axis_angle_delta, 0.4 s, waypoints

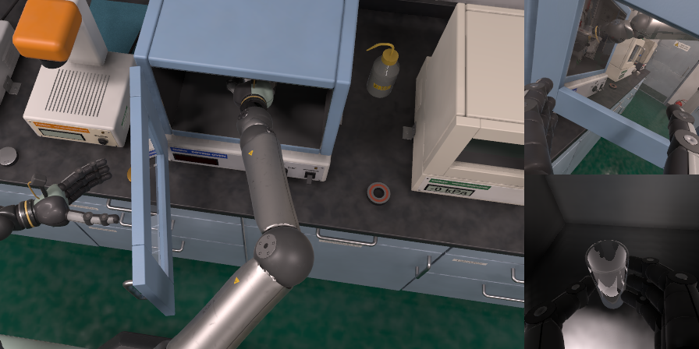R 832 -298 238, 84 17 -51, 20 -98 2, 34, tips 0 -27 145, 23 23 147, 0 24 146, -23 17 146. L 463 -38 280, 45 -89 -7, -83 -45 32, 126, tips 0 76 145, 23 -74 147, 0 -74 147, -23 -74 147. Camera 93 -435 1378, 39 6 -92, 15 -99 0

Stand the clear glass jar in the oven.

right position: 0.1 0.0 -0.5; rotation: 0.18 0.46 -0.87 0.4; gripper: 1.9; thumb: 0.0 1.0 -0.2; index: 0.0 -0.7 -0.2; middle: 0.0 -0.5 -0.1; ring: 0.0 -0.6 -0.2
left position: 0.0 0.0 0.0
